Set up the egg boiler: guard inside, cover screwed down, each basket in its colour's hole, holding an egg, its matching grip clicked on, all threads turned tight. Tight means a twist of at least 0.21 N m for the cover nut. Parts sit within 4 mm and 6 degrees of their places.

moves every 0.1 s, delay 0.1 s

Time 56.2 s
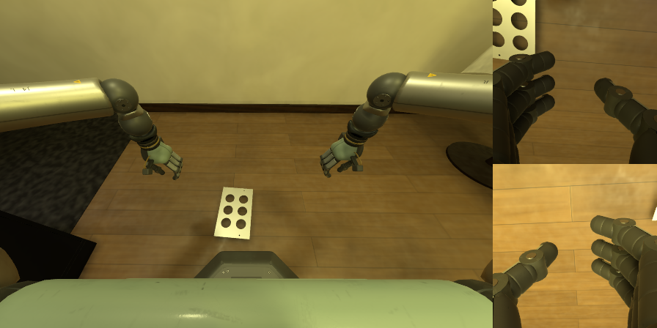C551 R581624344500600500400500499031t500475645i523523647m500523647r477523647e624527290 L424627343501600500400501499036t500528645i523474647m500474647r477473647e376532292 E500552

R500521499e499523501 L500522499e501523501
R500520500e499522501 L500520500e501522501
R500521500e499522501 L500521499e501522501
R500522499e499522501 L500522499e501523501
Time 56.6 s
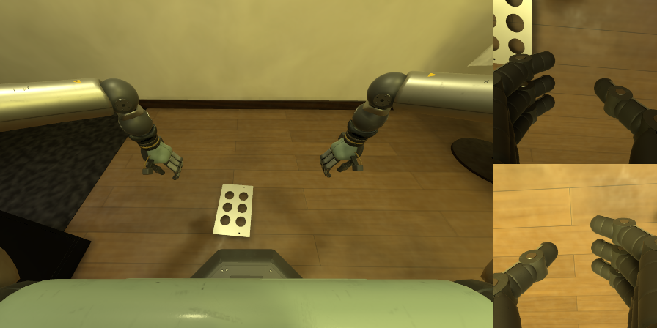C551 R581624344500600500400500499031t500475645i523523647m500523647r477523647e624527290 L424627342501600500400501499036t500528645i523474647m500474647r477473647e376532292 E500552

R500522499e499523501 L500522500e501523501
R500522499e499524501 L500522500e501523501
R500521500e499523501 L500521499e501523501
R500522500e499523501 L500522499e500523501
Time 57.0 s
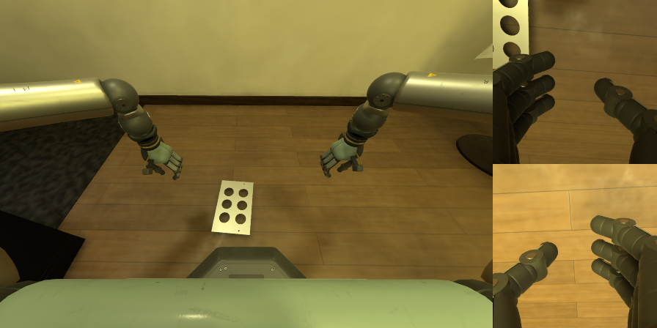C551 R581624344500600500400500499031t500475645i523523647m500523647r477523647e624527290 L424627342501600500400501499036t500528645i523474647m500474647r477473647e376532292 E500552

R500521500e499522501 L500521500e501522501
R500518499e499521500 L500518500e501521501
R500514499e500519500 L500515499e500519500
R500511499e499515500 L500511499e500515500
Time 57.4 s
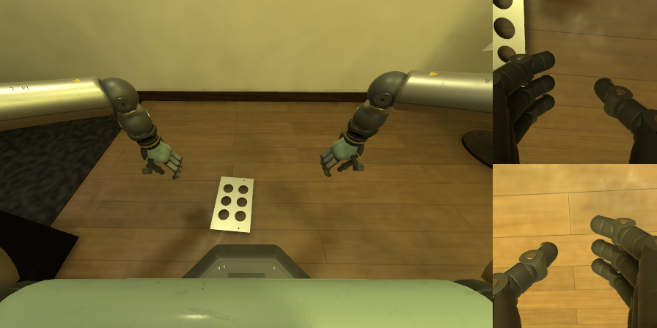C551 R581623344500600500400500499031t500475645i523523647m500523647r477523647e624527290 L424626342501600500400501499036t500528645i523474647m500474647r477473647e376532291 E500552

R500509500e499510501 L500508500e501510501
R500506500e499507502 L500506500e501507501
R499502500
hold
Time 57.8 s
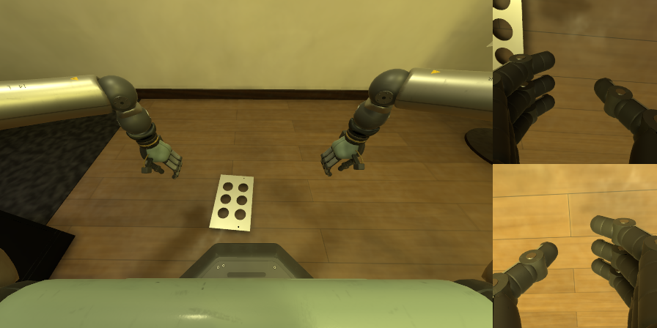C551 R581622344500600500400500499031t500475645i523523647m500523647r477523647e624527290 L424626342501600500400501499036t500528645i523474647m500474647r477473647e376532291 E500552

hold
hold
L502506500500500496500t500497500i500503500m500503500r500503500
L505513502500501492500t500497499i500502499m500502499r500502499
L507520503500501488500t500485496i500508498m500508498r500508498
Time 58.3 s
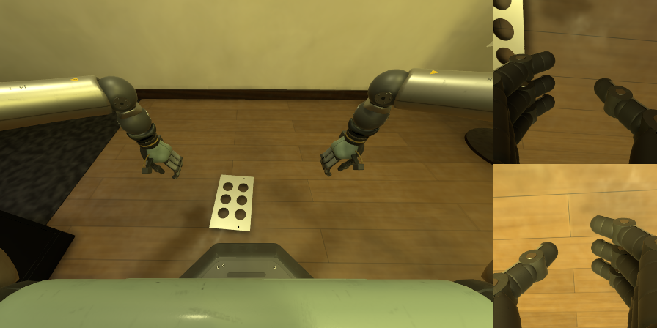C551 R581623344500600500400500499031t500475645i523523647m500523647r477523647e624527290 L425628343505600500400505500034t500527645i523475647m500475647r477475647e375534290 E500552

L509524504500501484500t500498500i500503500m500502500r500502500
L512530504500502482500t500493498i500504499m500504499r500504499
L514535505500502482500t500504502i500499501m500499501r500499501
L515538506500502482500
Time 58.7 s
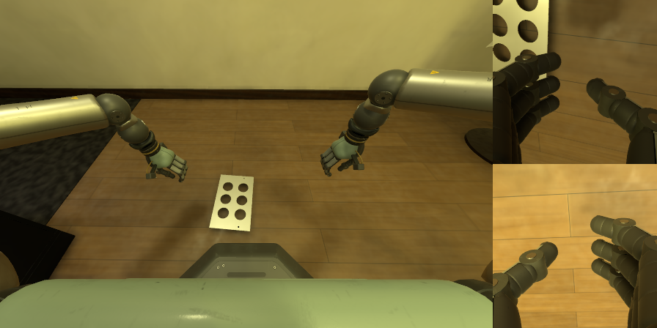C551 R581623344500600500400500499031t500475645i523523647m500523647r477523647e624527290 L430640345528596500404528502023t500520643i523479646m500479646r477479646e371544288 E500552

L516538506499501481500m500499501r500499501e501527504
L516537506499501482500e505527507
L515538506500502482500e508529509
L516539506500502482500
